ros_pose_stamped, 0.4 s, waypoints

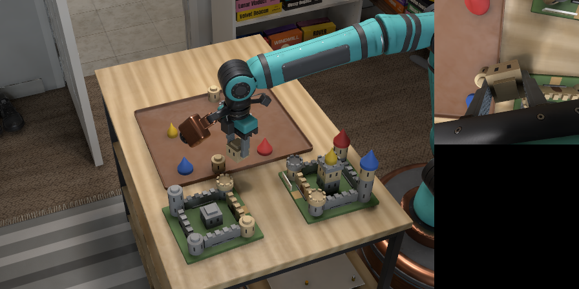R 760 -47 112, 0 0 -100, -41 91 0, 45. Camera 1100 1084 1165, -18 -73 -66, -96 27 -4
pose: {position: {x: 0.7597, y: -0.0473, z: 0.1118}, orientation: {x: 0.209, y: -0.978, z: -0.001, w: 0.000}}
gripper: {position: 0.0449}

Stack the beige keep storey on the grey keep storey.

pose: {position: {x: 0.8497, y: 0.0636, z: 0.1184}, orientation: {x: 0.101, y: -0.995, z: -0.002, w: 0.000}}
gripper: {position: 0.0344}
